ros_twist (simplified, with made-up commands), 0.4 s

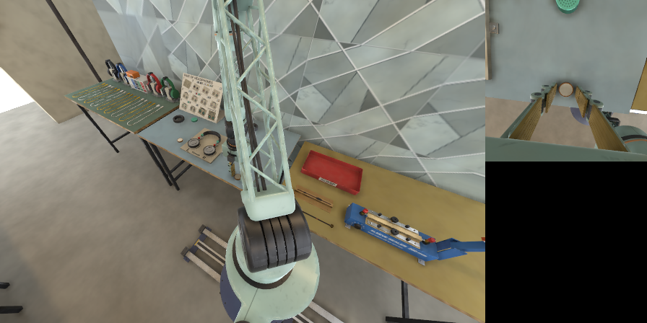R 336 -326 32, 0 0 -100, -100 1 0, 53. Base. Camera 20 143 792, 34 -57 -75, -86 -52 0

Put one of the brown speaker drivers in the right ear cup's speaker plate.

twist: {linear: {x: 0.000, y: 0.000, z: -0.001}, angular: {x: 0.01, y: -0.02, z: 0.02}}
gripper: {position: 0.036}
cmd_vel: {linear: {x: 0.000, y: 0.000}, angular: {z: 0.000}}
